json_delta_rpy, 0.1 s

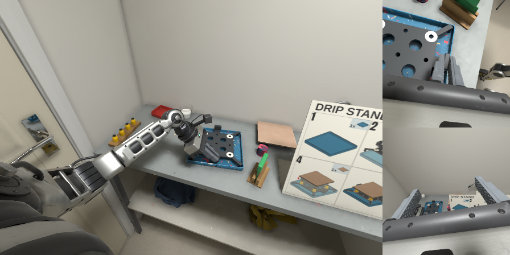R 397 -179 585, 86 48 -19, 49 -87 0, 110. L 503 200 46, 27 -66 -71, -92 -38 0, 9. Base. Head 33 38. Camera 113 47 500, 66 43 -61, 55 -84 0

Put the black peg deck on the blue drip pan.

{"left": {"position": {"x": 0.0, "y": -0.1, "z": -0.4}, "grip": 0.00}}
